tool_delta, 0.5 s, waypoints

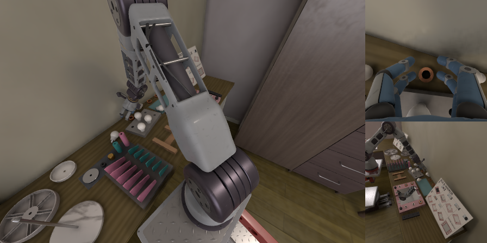R -356 530 584, -51 85 12, 22 0 98, 45, tips 18 -30 147, 18 31 147, -18 31 146, -18 -31 147. Base. Camera 571, 0 72 70, 100 0 0

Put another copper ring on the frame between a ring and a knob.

R491500513t500500500i500500500m500500500r500500500 B500500500
